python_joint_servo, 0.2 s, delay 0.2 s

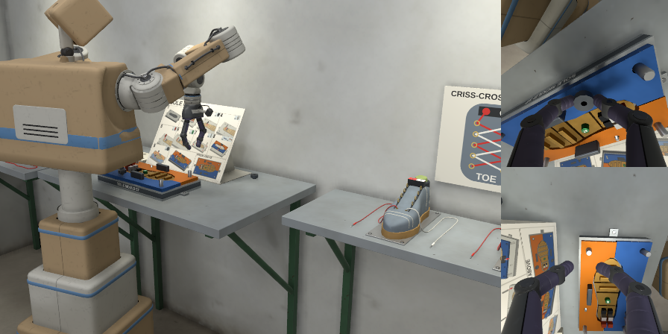R joints 123 32 -116 118 -70 20 10, 349 -239 162, 0 0 -100, -96 28 0, 30, tips 0 -23 146, 0 24 146. L joints 104 -7 -108 121 -65 -11 81, 261 15 65, 15 -15 -98, 70 71 0, 22, tips 0 19 145, 0 -20 146. Torso joints 527. Base. Camera -1235 -1091 593, 89 36 -28, 37 -93 0
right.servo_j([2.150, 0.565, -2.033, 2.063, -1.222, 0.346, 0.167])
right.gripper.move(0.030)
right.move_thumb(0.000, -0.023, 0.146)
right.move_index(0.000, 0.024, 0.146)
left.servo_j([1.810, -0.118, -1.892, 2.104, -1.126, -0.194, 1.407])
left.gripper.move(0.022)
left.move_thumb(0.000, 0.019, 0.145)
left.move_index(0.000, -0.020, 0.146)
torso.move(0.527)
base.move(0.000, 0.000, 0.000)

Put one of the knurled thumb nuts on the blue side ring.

right.servo_j([2.151, 0.566, -2.033, 2.064, -1.222, 0.346, 0.167])
right.move_index(0.000, 0.023, 0.147)
left.servo_j([1.822, -0.127, -1.894, 1.981, -1.103, -0.021, 1.019])
left.gripper.move(0.008)
left.move_thumb(0.000, 0.000, 0.137)
left.move_index(0.000, 0.011, 0.131)
